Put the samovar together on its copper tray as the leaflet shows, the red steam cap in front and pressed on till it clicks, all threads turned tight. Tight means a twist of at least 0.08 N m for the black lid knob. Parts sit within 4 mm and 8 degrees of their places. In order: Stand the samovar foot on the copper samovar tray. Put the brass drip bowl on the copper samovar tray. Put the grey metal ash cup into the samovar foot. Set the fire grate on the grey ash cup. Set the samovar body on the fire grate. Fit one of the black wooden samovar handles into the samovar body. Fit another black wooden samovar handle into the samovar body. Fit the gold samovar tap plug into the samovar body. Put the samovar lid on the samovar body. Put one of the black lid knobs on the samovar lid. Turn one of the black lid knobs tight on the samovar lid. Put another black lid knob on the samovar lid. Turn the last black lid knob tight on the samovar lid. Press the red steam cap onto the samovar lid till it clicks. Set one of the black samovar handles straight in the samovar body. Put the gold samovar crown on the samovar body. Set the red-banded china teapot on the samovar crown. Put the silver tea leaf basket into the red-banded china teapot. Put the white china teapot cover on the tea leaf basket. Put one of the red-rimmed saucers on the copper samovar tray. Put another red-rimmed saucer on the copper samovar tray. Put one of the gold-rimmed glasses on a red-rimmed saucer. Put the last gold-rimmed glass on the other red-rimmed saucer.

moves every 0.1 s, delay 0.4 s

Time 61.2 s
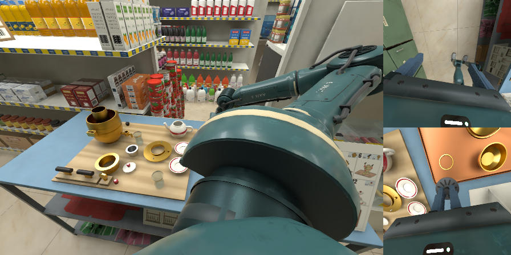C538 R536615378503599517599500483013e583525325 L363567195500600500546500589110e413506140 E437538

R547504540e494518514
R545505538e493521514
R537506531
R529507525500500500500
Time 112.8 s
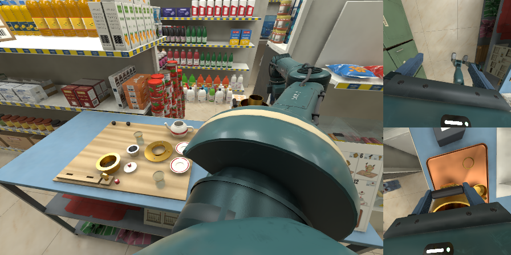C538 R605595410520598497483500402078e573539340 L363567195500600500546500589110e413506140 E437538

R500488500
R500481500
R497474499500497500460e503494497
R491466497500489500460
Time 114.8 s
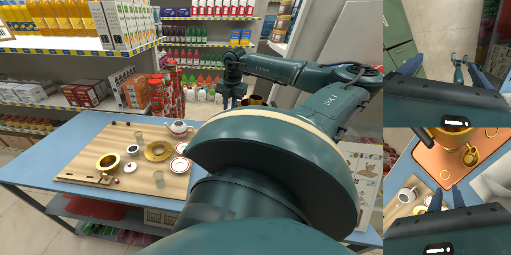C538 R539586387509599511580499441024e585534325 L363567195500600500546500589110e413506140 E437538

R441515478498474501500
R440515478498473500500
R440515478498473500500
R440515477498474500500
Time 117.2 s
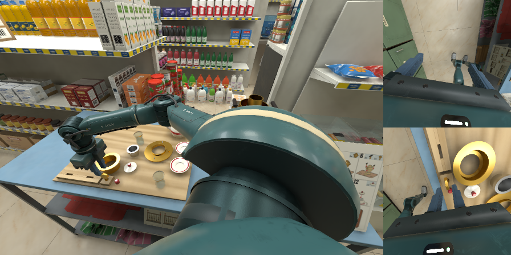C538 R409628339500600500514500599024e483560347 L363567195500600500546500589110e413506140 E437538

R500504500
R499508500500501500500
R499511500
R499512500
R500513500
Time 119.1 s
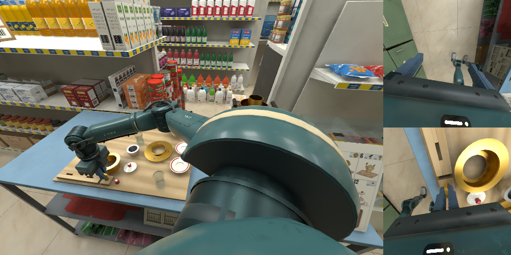C538 R409636339501600500514500599007e481564345 L363567195500600500546500589110e413506140 E437538

R529482508
R545485513
R555487516
R560489517
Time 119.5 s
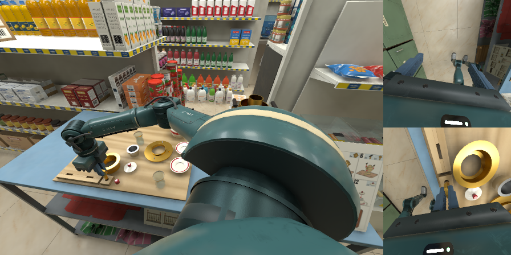C538 R410629340500600500514500599007e482562347 L363567195500600500546500589110e413506140 E437538

R560489517500501499500
R560490517
R561490518
R561491518
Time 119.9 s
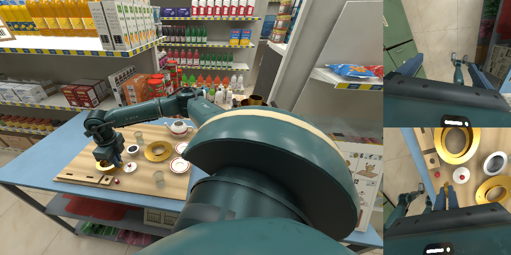C538 R429623345500600500514500599007e499558355 L363567195500600500546500589110e413506140 E437538

R562491517
R560491517
R561490518
R561490518500501500500
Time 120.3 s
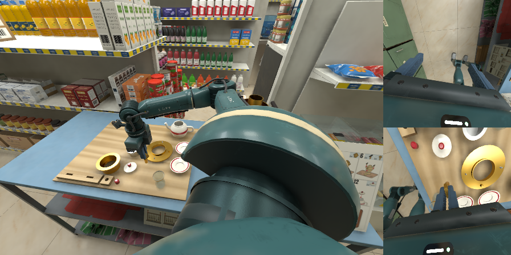C538 R455619352500600500515500599007e525553359 L363567195500600500546500589110e413506140 E437538

R560490517
R560491517e548483470
R559491517
R560490517
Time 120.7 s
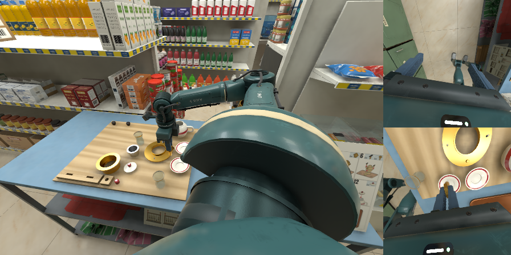C538 R480615359500600500515500599007e550545354 L363567195500600500546500589110e413506140 E437538

R561490518
R560490518e529490466
R559491517499501499500e525494468
R560491517
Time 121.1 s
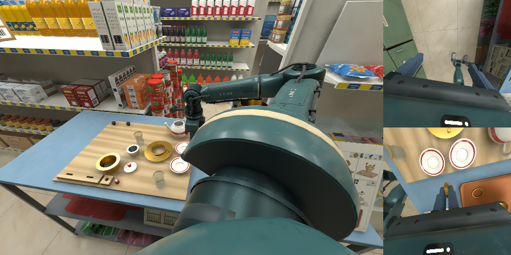C538 R505611366499600500516500599007e571537342 L363567195500600500546500589110e413506140 E437538

R560490518
R560490517
R560491517e511500480
R558493517
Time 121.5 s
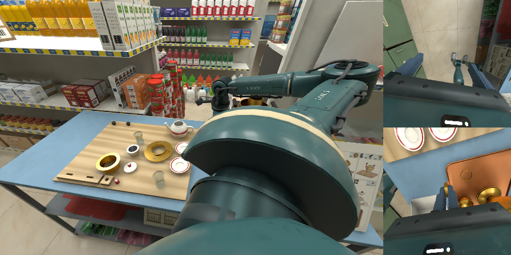C538 R531607373500600499517501599007e584532327 L363567195500600500546500589110e413506140 E437538

R554494516
R546497513
R536500510
R523503507
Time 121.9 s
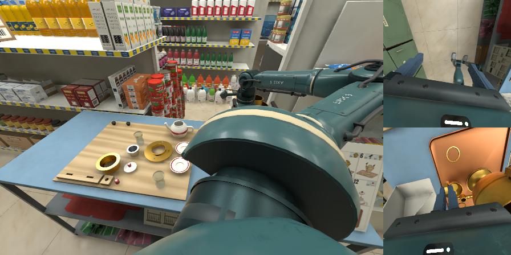C538 R556602381499600499517501599007e589530317 L363567195500600500546500589110e413506140 E437538

R512504504
R504503502500501500500
R501501501
hold
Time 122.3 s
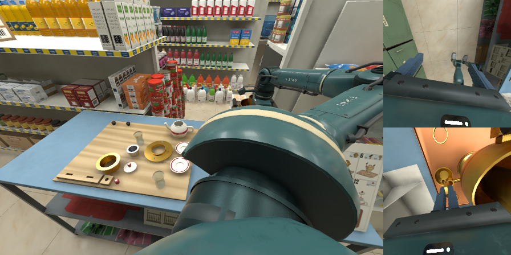C538 R574602386500600500517501599007e591531315 L363567195500600500546500589110e413506140 E437538

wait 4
R500502500
R500504501
R499504501
R499504500501499500500
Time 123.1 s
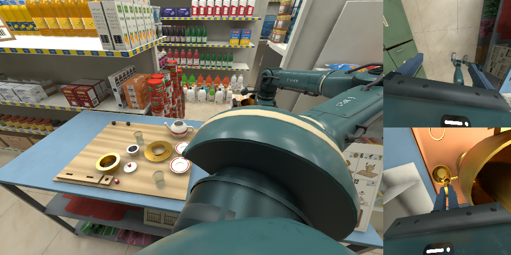C538 R576603386500600500518500598007e590531315 L363567195500600500546500589110e413506140 E437538

R499505500
R500506500
R500506500
R500505500
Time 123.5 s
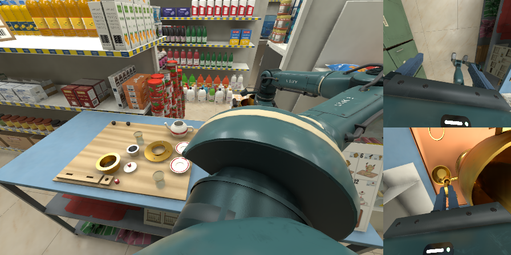C538 R576604387500600500518500598007e590532315 L363567195500600500546500589110e413506140 E437538

R500505500e500504502
R500506500e500505502
R500506500e500503501
R500505500e500503501
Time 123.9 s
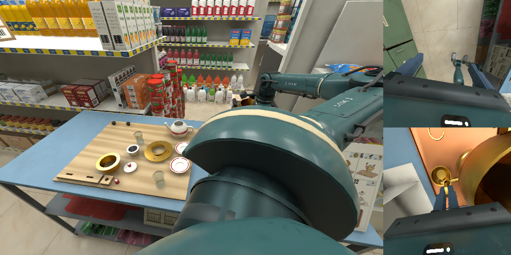C538 R576606387500600500517500599007e590532315 L363567195500600500546500589110e413506140 E437538

R500505500
R500505500
R500505500
R500504500
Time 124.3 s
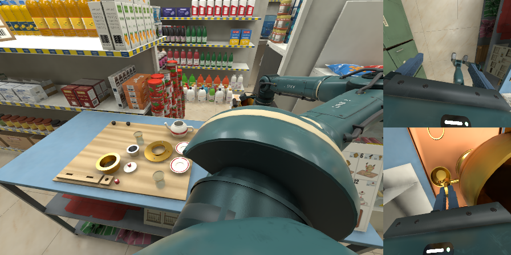C538 R576609387500600500517500599007e590534316 L363567195500600500546500589110e413506140 E437538

hold
R500500500
hold
hold
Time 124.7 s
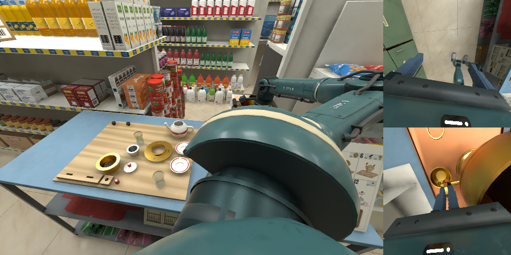C538 R576611387500600500517500599007e590535316 L363567195500600500546500589110e413506140 E437538

hold
hold
hold
R500500500500500500510
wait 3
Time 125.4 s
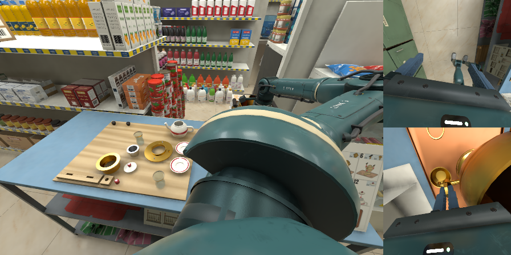C538 R576611387500600500517500599007e590535316 L363567195500600500546500589110e413506140 E437538

R500498500
R500494500
R500488500
R500481500
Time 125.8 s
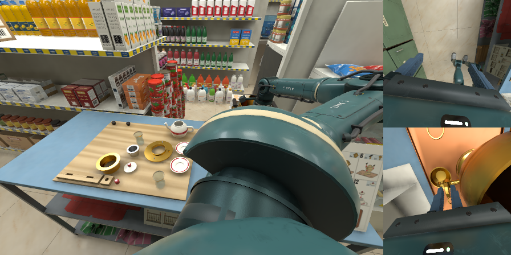C538 R575611387500600500517500599017e590535316 L363567195500600500546500589110e413506140 E437538

R490482500499501500540
R472491499500504501540
R455502498500506502540e495500510
R445509498500507502540e493503514
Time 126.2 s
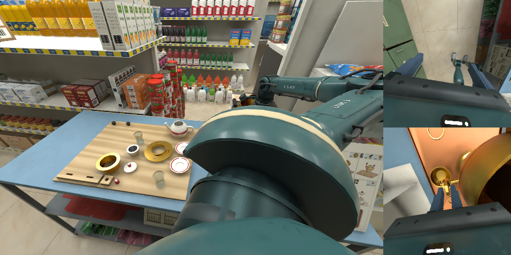C538 R575609387500600501517500599017e590534316 L363567195500600500546500589110e413506140 E437538

R441513498500508502540e490505519
R439515497501508502540e486505524
R439516497501508502500e485506524
R438516497501508502500e481506527
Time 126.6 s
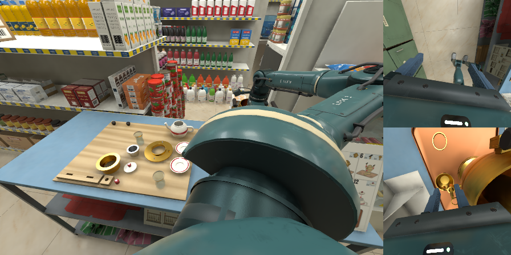C538 R565605386498600500522500598039e589532317 L363567195500600500546500589110e413506140 E437538

R439517497500508502500e477509530
R439516497500508502500e473510531
R440516498501508503500e471510530
R439517497501508502500e467512530
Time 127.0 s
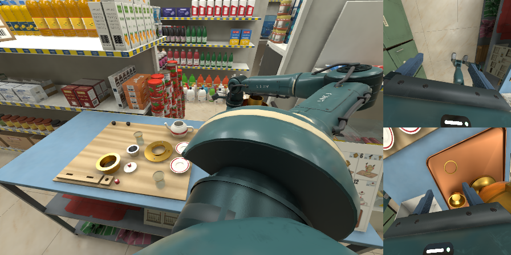C538 R540611385496600501533500594075e584534327 L363567195500600500546500589110e413506140 E437538

R439516498501508502500
R439517497501508502500
R440516498502508503500
R439516497502508503500
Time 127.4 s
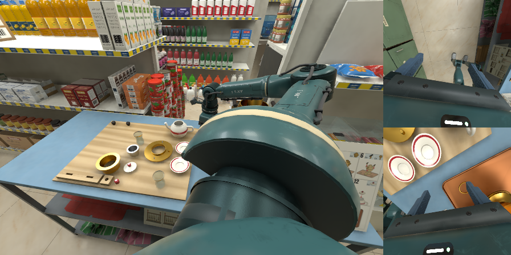C538 R514617384494600502544501590088e573537340 L363567195500600500546500589110e413506140 E437538

R442517498501508502500
R443517498501508502500
R452517498501507501500
R461515498501505501500e463508507
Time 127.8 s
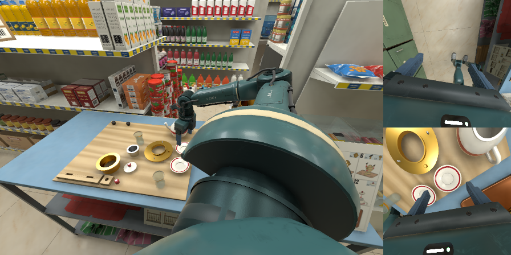C538 R489625383492600505554501584088e557543351 L363567195500600500546500589110e413506140 E437538

R473513499501504501500e473505504
R484510500e486505501
R493508500501501501500
hold
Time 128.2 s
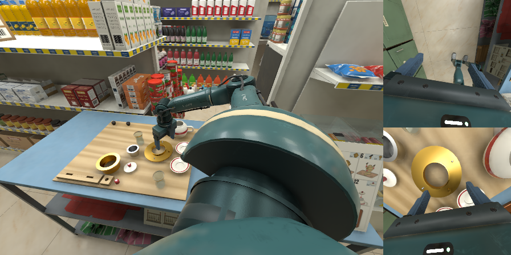C538 R465632383490599507563501578088e537550358 L363567195500600500546500589110e413506140 E437538

hold
hold
hold
hold
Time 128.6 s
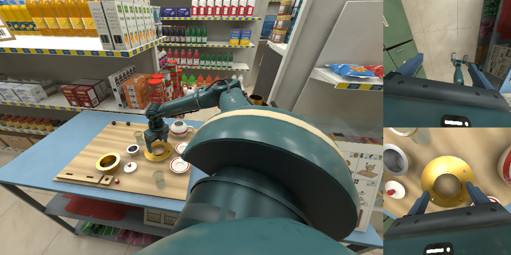C538 R457637382490599508566500575088e529552359 L363567195500600500546500589110e413506140 E437538

R500504500
R501508500500499499500
R501512500
R500513500
R500510500
R500506500500500500480
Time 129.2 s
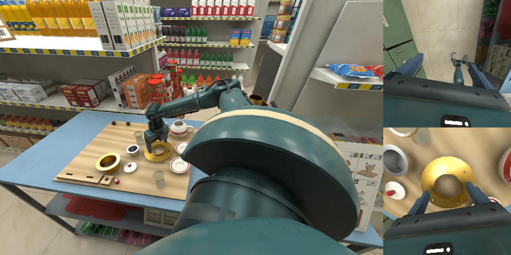C538 R457637382489599509566500575088e529553359 L363567195500600500546500589110e413506140 E437538

hold
R500501500
hold
R500499500
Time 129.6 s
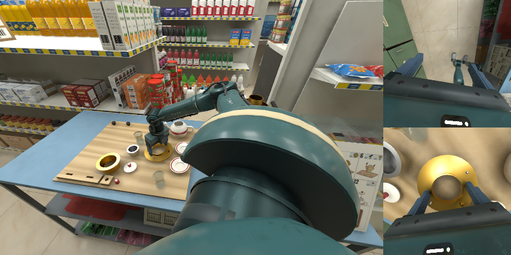C538 R458642382490599509565500576088e527554359 L363567195500600500546500589110e413506140 E437538

R500495500
R501487500500501500500
R503474501500505501500
R508463501500509501500
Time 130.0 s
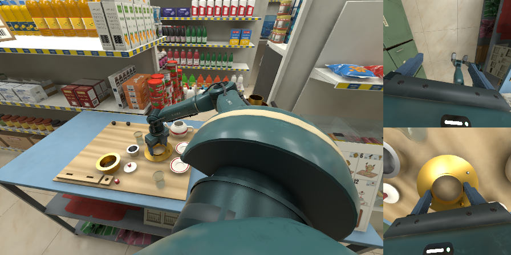C538 R457643383490599509565500576077e527555359 L363567195500600500546500589110e413506140 E437538

R518455501500513500500
R529452502500515500500
R539454503500516500500
R546458503500517500500
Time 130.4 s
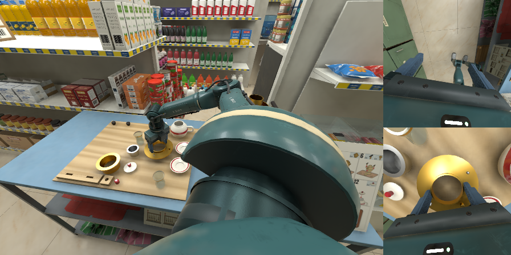C538 R459636383490599509569500573077e530553359 L363567195500600500546500589110e413506140 E437538

R551464503500517500500
R553466504500517500500
R554469504499517499500
R554471505499517500500e538496477
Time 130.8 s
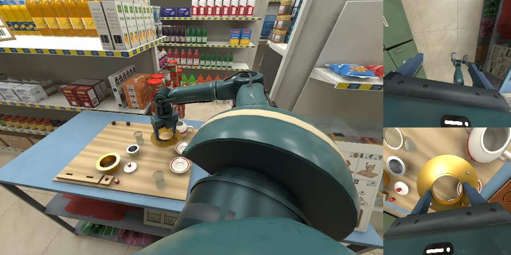C538 R472617383492599511583500556077e544546356 L363567195500600500546500589110e413506140 E437538

R555471508500517500500
R555471509500517500500
R555471511500517499500
R554472513500517499500
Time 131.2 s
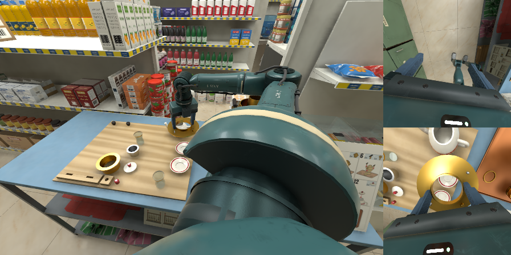C538 R494603385495599512594500534077e562541348 L363567195500600500546500589110e413506140 E437538

R554472515500517500500
R553472517500517500500e514500484
R553473518500517500500e509499489
R552474520500517499500e506498492
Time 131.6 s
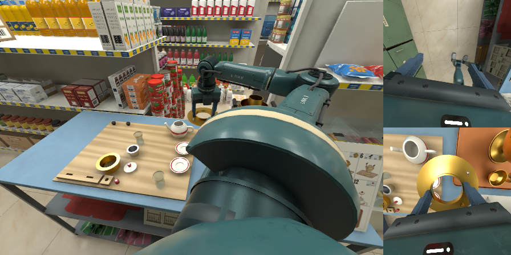C538 R517591389499599513600500509077e576540337 L363567195500600500546500589110e413506140 E437538

R552474521500517499500e502496497
R551474522500517500500e498496502
R552477523500517500500e496488504
R552481524501517499500e494485505
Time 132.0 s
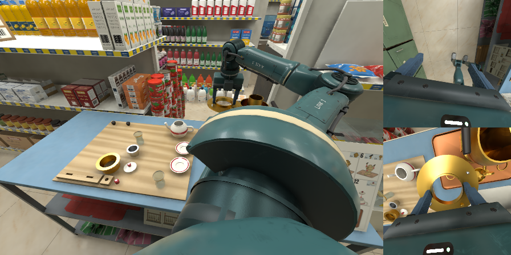C538 R536581395501599513599501487077e582539330 L363567195500600500546500589110e413506140 E437538

R551489524501516499500
R548500522501515499500
R535513516500512499500
R521521510501510499500
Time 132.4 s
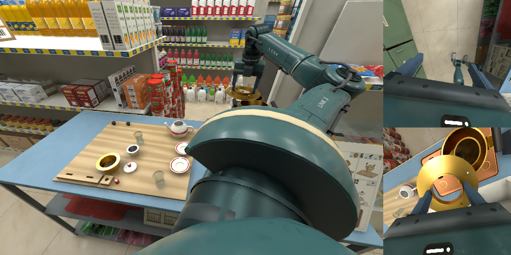C538 R561570405505599512592500460077e582537330 L363567195500600500546500589110e413506140 E437538

R509520505501507499500
R503513501500504500500
R500506500
hold
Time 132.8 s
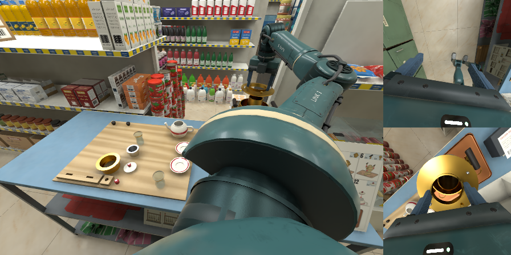C538 R578570413507599511583500444077e578534334 L363567195500600500546500589110e413506140 E437538

hold
hold
hold
R500499500
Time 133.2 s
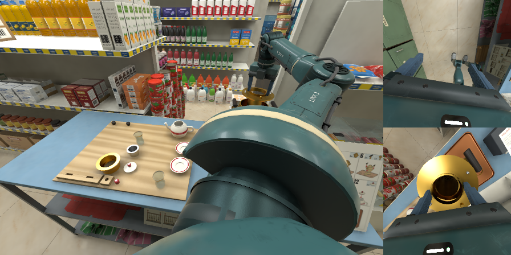C538 R580577414508599511579500438077e578535334 L363567195500600500546500589110e413506140 E437538

R500501500
R500503500
R500503500500500499500
R500503500
R500504500
R500505500
R500505500
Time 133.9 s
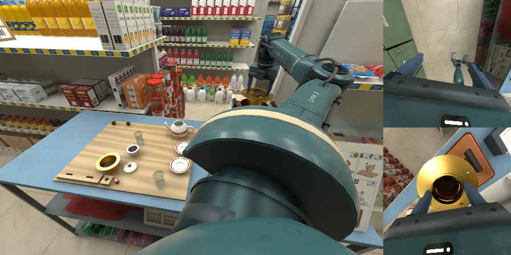C538 R580577414508599510579500438077e578535334 L363567195500600500546500589110e413506140 E437538

R500504499
R499504499
R499504500
R500505500
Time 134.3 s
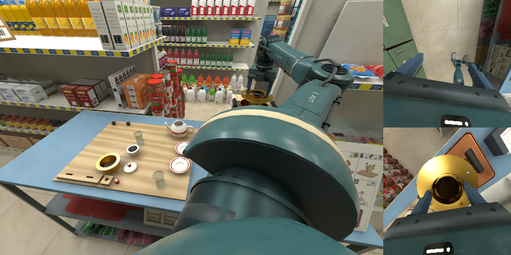C538 R580579414509599510579499438077e578536334 L363567195500600500546500589110e413506140 E437538

R500505500
R500504500
R500504500
R500504499
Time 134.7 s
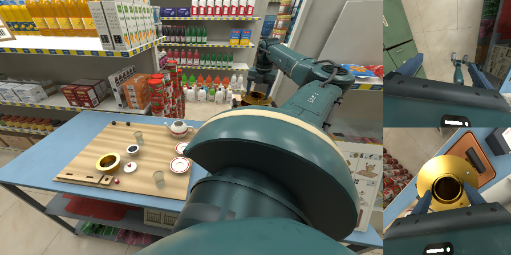C538 R580582414509599510579499438077e579536334 L363567195500600500546500589110e413506140 E437538

R499505499
R500505500
R500504500
R500504500e500505501
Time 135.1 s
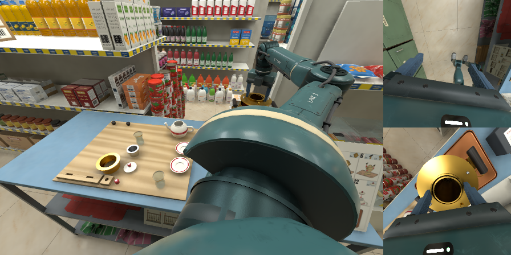C538 R581584414509599510579499438077e579537334 L363567195500600500546500589110e413506140 E437538

R499504499
R499505500
R500504500
R500503500
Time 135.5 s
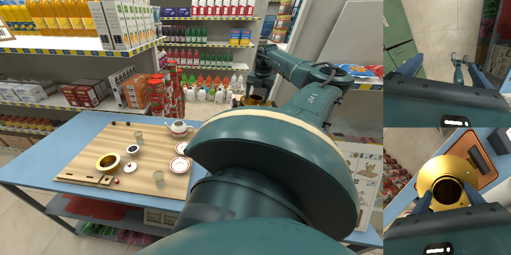C538 R581587414509599510579499438077e579537334 L363567195500600500546500589110e413506140 E437538

R500502499
R500502499
R500502500
R500502500
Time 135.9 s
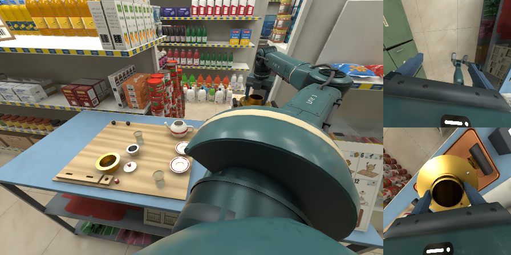C538 R580588414509599510579499438077e579538334 L363566195500600500546500589110e413506140 E437538

R500501500
R500499500
hold
hold
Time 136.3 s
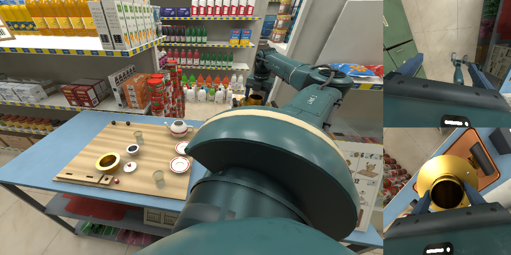C538 R580590414509599510579499438077e579538334 L363567195500600500546500589110e413506140 E437538

hold
hold
hold
R500499499
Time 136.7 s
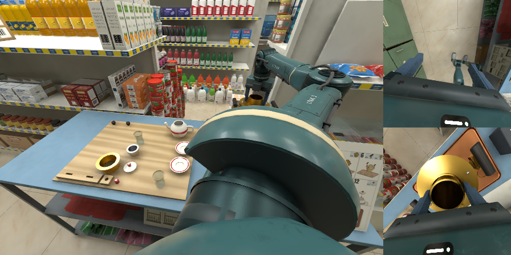C538 R580590414509599510579499438077e579538334 L363567195500600500546500589110e413506140 E437538

R500501499500500500510
R501501499500500500509
hold
R500500500
R500499500
R500496500
R500491500
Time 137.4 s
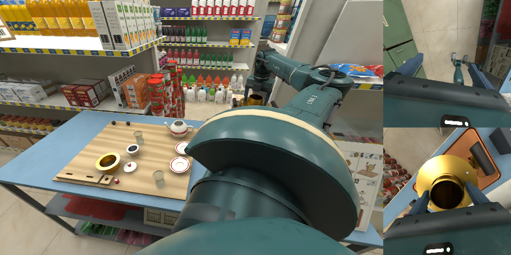C538 R581590414509599511579500438086e579538334 L363567195500600500546500589110e413506140 E437538

R500483500
R500475500
R499466500
R499463500
R500475500
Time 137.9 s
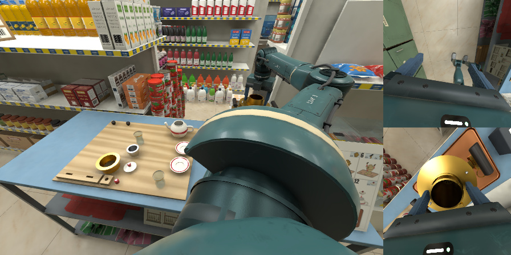C538 R581589414509599511579500438086e579538333 L363567195500600500546500589110e413506140 E437538

hold
hold
hold
hold
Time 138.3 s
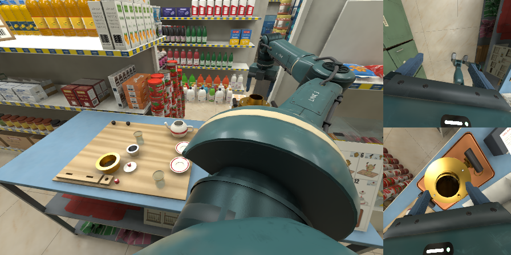C538 R580575414509599511579500439086e578534335 L363567195500600500546500589110e413506140 E437538

B503501500
B510503500
B517506500
B525508500
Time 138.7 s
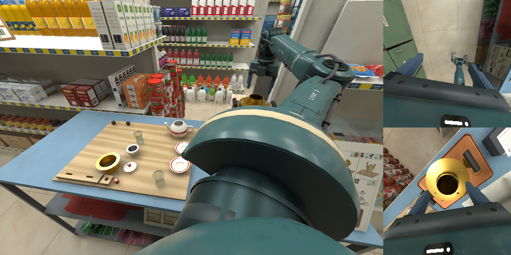C538 R580573414509599511579499439086e577533335 L363567195500600500546500589110e413506140 E437538

B531510500
B538512500
B543515501
B549517501
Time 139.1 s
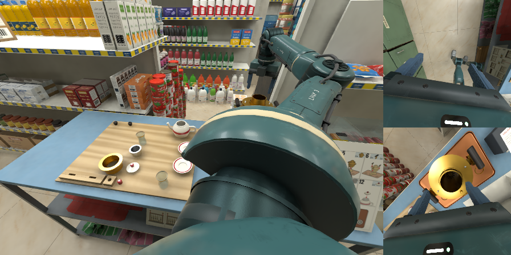C538 R580573414509599511579500439086e579533335 L363566195500600500546500589110e415506140 E437538

B553518500
B558519500
B562520500
B565521501
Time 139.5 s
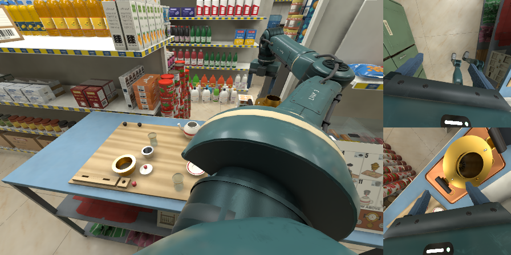C538 R580573414509599511579500439086e580533334 L363566195500600500546500589110e416506140 E437538

B568522500
B569523500
B570523500
B570523501
